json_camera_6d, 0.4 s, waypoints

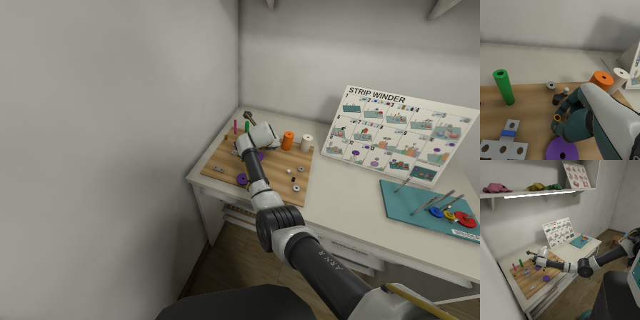R 99 -65 845, -26 40 88, 79 -44 43, 1, tips 15 35 124, 16 59 125, 6 44 73, -10 40 64, -21 39 58. Base. Head -8 43. Camera 598, 1 -69 -72
{"arm": {"position": [0.099, -0.065, 0.845], "rotation": [-0.558, -0.805, 0.202, 0.789, -0.438, 0.431], "gripper": 0.001, "thumb": [0.015, 0.035, 0.124], "index": [0.016, 0.059, 0.125], "middle": [0.006, 0.044, 0.073], "ring": [-0.010, 0.040, 0.064], "little": [-0.021, 0.039, 0.058]}, "base": [0.000, 0.000, 0.000], "head": [-0.141, 0.752]}

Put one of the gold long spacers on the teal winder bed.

{"arm": {"position": [0.129, -0.086, 0.799], "rotation": [-0.561, -0.804, 0.200, 0.786, -0.441, 0.433], "gripper": 0.000, "thumb": [0.016, 0.043, 0.122], "index": [0.017, 0.052, 0.123], "middle": [0.006, 0.044, 0.069], "ring": [-0.010, 0.040, 0.060], "little": [-0.021, 0.039, 0.055]}, "base": [0.000, 0.000, 0.000], "head": [-0.141, 0.752]}
